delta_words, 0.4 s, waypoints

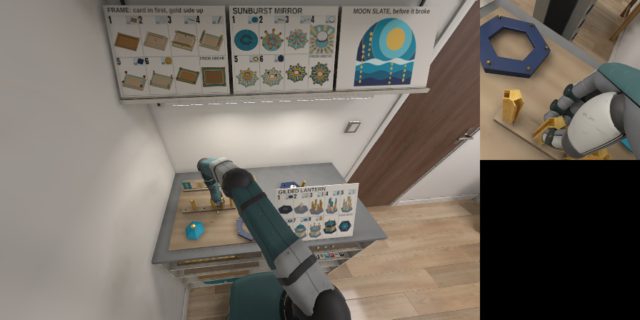R -104 781 519, 21 94 27, 12 25 -96, 6, tips 15 37 124, 24 56 125, 6 59 125. Base. Camera 1706, 0 68 74, 100 0 0

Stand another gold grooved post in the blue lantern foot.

R left 2 up 9 near 3 tipaway 0 close 6t500504499i499498499m501497499 B500500500
